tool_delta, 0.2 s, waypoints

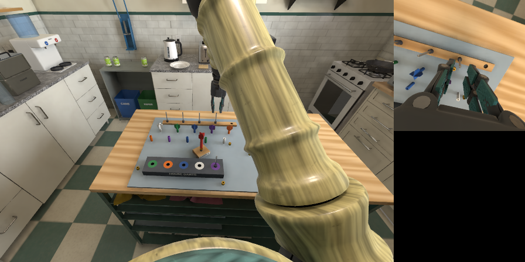R 115 502 776, 1 100 -2, 100 -1 -5, 30. Base. Head -23 41. Camera 636, 0 66 75, 100 0 0

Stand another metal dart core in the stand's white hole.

R518500503500501500500 B500500500
